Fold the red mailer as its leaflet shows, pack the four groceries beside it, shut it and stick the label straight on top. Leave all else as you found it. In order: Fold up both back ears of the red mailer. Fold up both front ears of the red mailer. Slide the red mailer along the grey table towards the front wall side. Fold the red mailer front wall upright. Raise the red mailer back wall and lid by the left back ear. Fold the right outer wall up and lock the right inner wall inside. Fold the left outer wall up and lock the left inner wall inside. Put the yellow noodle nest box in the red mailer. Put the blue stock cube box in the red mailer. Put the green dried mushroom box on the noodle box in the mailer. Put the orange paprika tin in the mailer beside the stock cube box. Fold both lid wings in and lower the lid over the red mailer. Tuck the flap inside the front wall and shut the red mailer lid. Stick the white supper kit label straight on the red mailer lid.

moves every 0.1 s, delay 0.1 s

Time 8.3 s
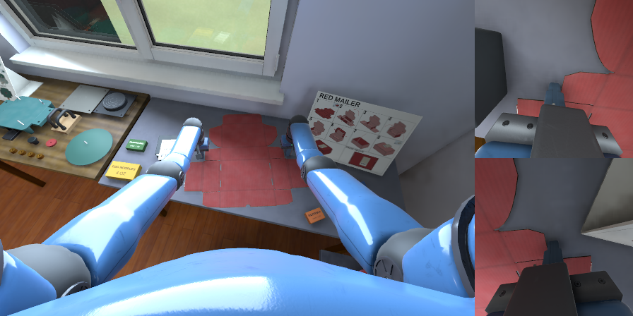C559 R565717384500600500600500507000e559626312 L456717380500600500600500501000e451626308 E498559

R497502501 L505502500
R494501501 L509501501500501500500
R495500501 L508500501
R497497500500500501500 L504497500
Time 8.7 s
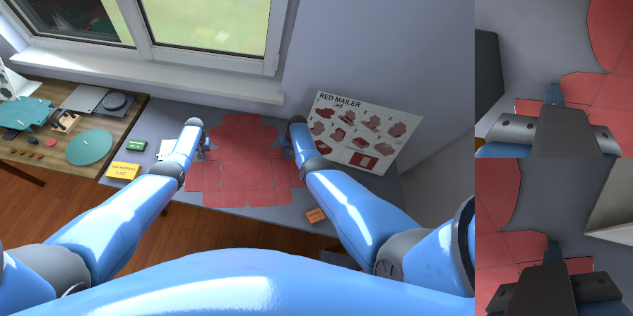C559 R563717383501600500600499507000e558627310 L457717380500600500600500500000e452626307 E498559

R497491501502500504500 L504492500502500496500
R496486500504500508500 L505486500504500492500
R493482498507501512500 L508481499507499489500
R489479498508502513500 L512478499509497487500
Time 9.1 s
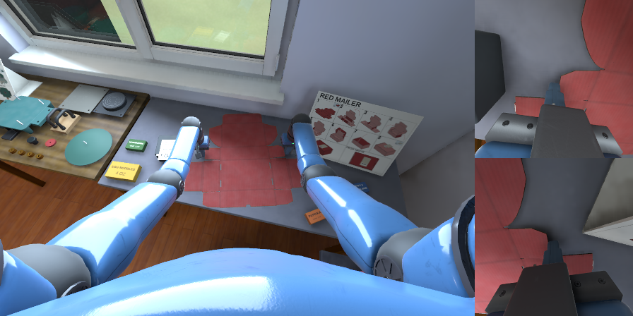C559 R563712383491599506599509506000e560633303 L458712380509599506600491501000e450633299 E498559

R484477498506504510500 L517477499507495490500
R481478498503506506500 L520478499503494494500
R477482498500505503500 L524481500501496497500
R473487498 L528487501
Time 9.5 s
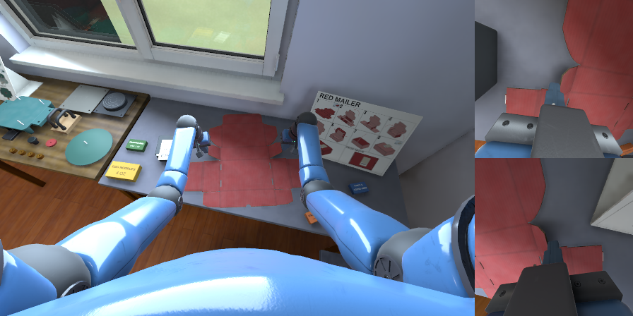C559 R555702383482598513598518499000e559638297 L466702380517598514598482507000e450638293 E498559

R469494499500500501500 L532493502
R466501499500498501500 L535500501500501499500
R465509498500496501500 L535509500500503500500
R467515498500495500500 L533516500500505500500
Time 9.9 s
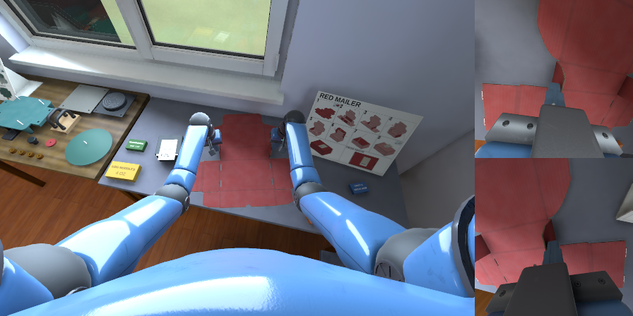C559 R541702383481597512598519502000e553638296 L480702380518598513598481506000e456636294 E498559

R472522499500496500500 L528522501500505500500
R478526500 L522526501
R487525500 L513524501
R494519499 L506519500
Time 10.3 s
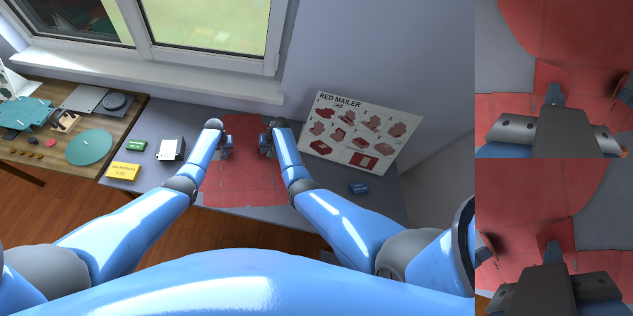C559 R531713382481598511598519505000e550636298 L490713380518598512598482501000e461631299 E498559

R498510499 L502510500
R500501499 L500501499
R505488500500499500500 L495488500
R512474501500500500500 L488474500
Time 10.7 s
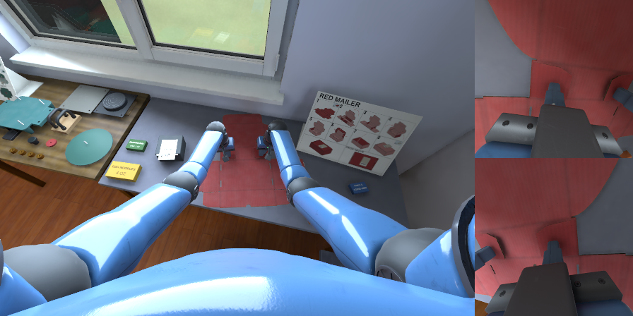C559 R531712382481597511598519506000e550637298 L490713380518598512598482501000e461631299 E498559

R522469501500502500500 L478469499500498499500
R530474498500504500500 L470474496500496500500
R539486491499503498500 L461486488499497502500
R544498481497500496500 L457497478497500504500
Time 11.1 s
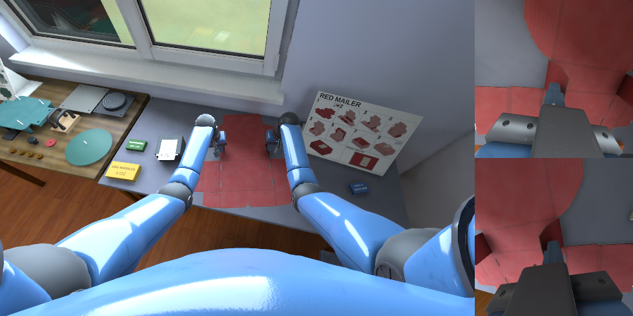C559 R544702381482598512598518502000e555639294 L477702379517598513598482505000e455637292 E498559

R538505468497498496500 L465505465496501504500
R528507457497498495500 L476507455497502504500
R521508449497499495500 L482508447497502505500
R518508447497499495500 L485508445497501505500
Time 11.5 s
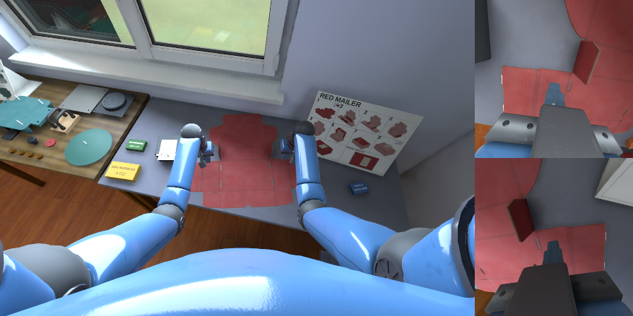C560 R558705363489599507599511504000e557646279 L465705360511599508599489503000e450646275 E498559

R517509447497498495500 L486509446497501505500
R517509449497498495500 L486510447496502505500
R517511450497499495500 L488512449496502505500
R514514452497499495500 L489514451497502504500
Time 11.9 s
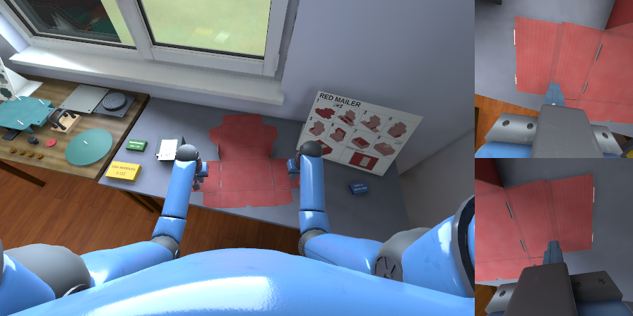C559 R564708344495600504600505506000e557651265 L460708340505600504600495502000e449651261 E498559

R509515461497498496500 L494515461497501503500
R504514473498499497500 L498514473498501503500
R501509487 L500509487
R500504497
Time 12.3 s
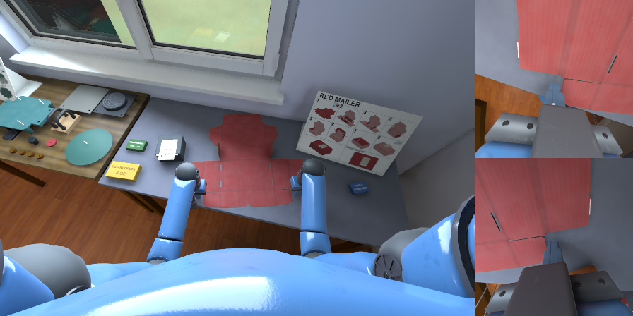C559 R568714329500600501600500507000e555653250 L458715325500600501600500500000e447653245 E498559

hold
hold
R499505500 L502505499
R497509500 L504510499
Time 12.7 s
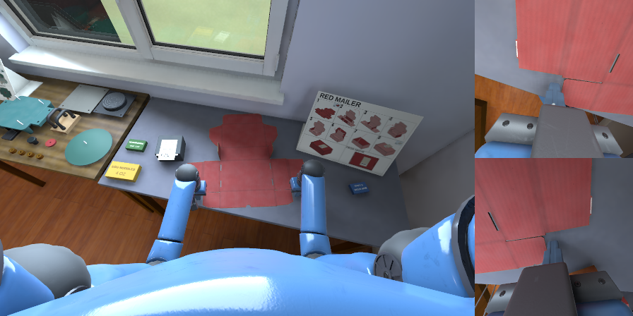C560 R568715328500600500600500507000e555653249 L458715324500600500600500500000e447653245 E498559

R495507500500499500500 L507507500
R493502500 L508501500
R494500500 L506500500
R497497500500500501500 L503497501500499499500
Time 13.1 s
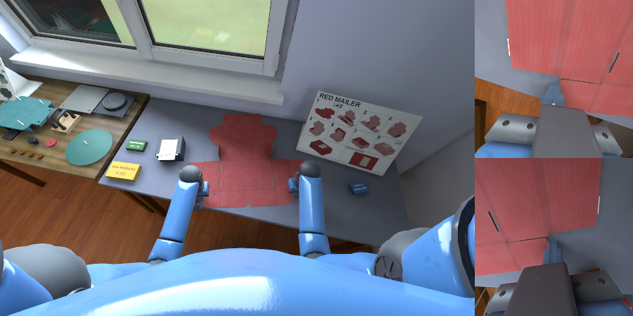C559 R566717329501600500600499508000e555653250 L460717324499600500600501500000e447653246 E498559

R497491500502500504500 L503492501502500496500
R496486499504500508500 L504486500504500492500
R492482498506501512500 L507481500507499489500
R489479499508503514500 L511478500509497487500
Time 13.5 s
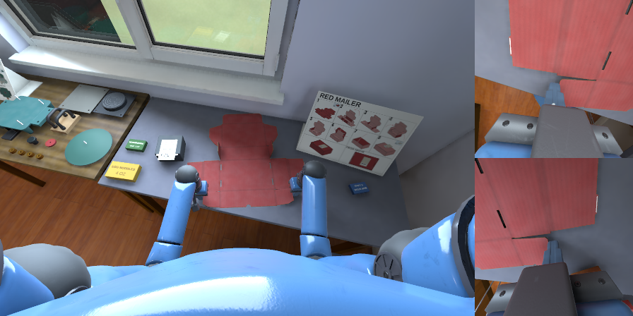C559 R565713328494600504600506507000e555653248 L461713324506600504600494501000e447653243 E498559

R484478498506505511500 L516477500507495490500
R481478499503506506500 L519478500504493494500
R477481499500504503500 L523481501
R473486499500502502500 L527486502
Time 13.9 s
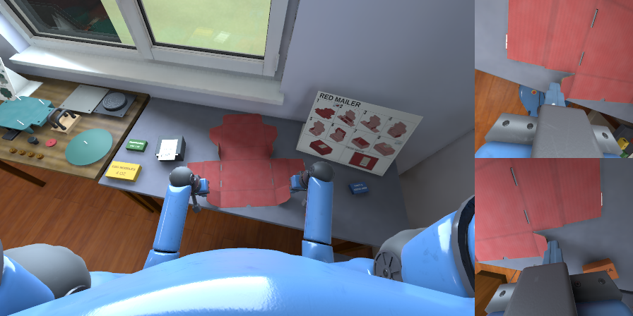C559 R557702328482598512598518500000e554653243 L469702325517598514598482508000e446653238 E498559

R469493499500500501500 L531493502
R466501499 L534501502500501499500
R466509499500497501500 L535509501500504499500
R467516498500494501500 L533515501500505499500
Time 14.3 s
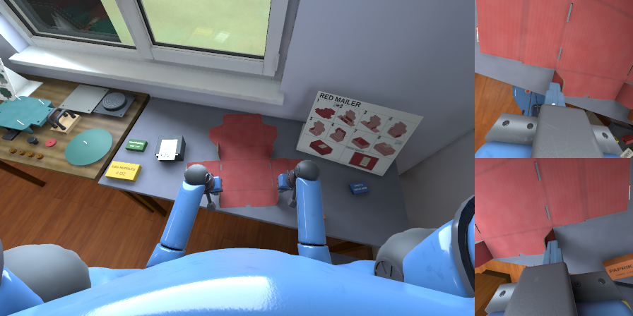C559 R543702328481598512598519502000e555653241 L483702325518598514598482505000e447653242 E498559

R472522498 L528522501500504499500
R478526499500498500500 L522526501
R487525500 L513524501500501500500
R494519500 L506519500
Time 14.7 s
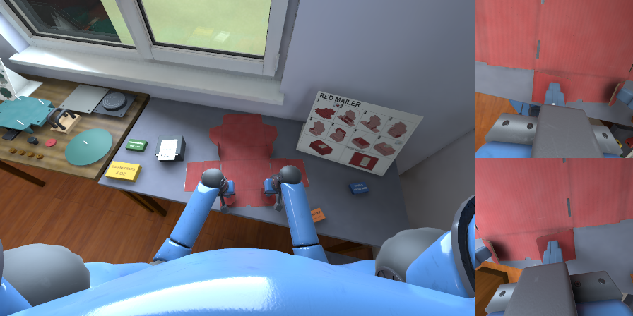C559 R533713327481598511598518506000e555653241 L493713326518597513598481502000e448653245 E498559

R498510500 L502511500
R500501500 L499502500
R505488500 L494489499
R512474501 L488474499
